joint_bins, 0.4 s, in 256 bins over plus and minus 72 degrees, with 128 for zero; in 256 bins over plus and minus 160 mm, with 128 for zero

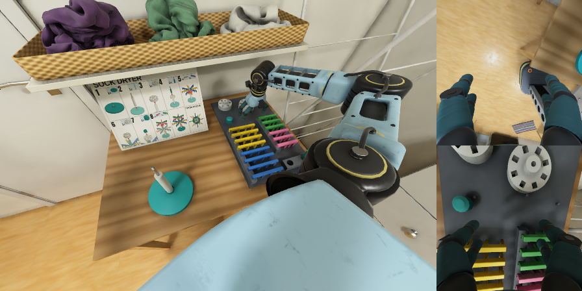R joints 80 86 -92 96 -101 73 -63, 444 -518 83, 13 -14 -98, -26 -96 10, 96, tips 19 -56 131, 19 56 131, -19 56 131, -19 -55 131. L joints 22 103 -10 123 -73 94 -60, 354 378 237, 0 0 -100, 0 -100 0, 112, tips 19 66 131, 19 -66 131, -19 -66 131, -19 66 131. Torso joints 630. Base. Head -38 54. Camera 110 -45 571, 46 -36 -81, -62 -79 0

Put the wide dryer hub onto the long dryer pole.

133 110 115 94 136 114 128 219 128 128 128 128 128 128 128 128 128 128 128 128 128 128 128 128 128 128 128 255 128 128 128 128 128 128 128 128 128 128 128 128 128 128 128 128 128 128
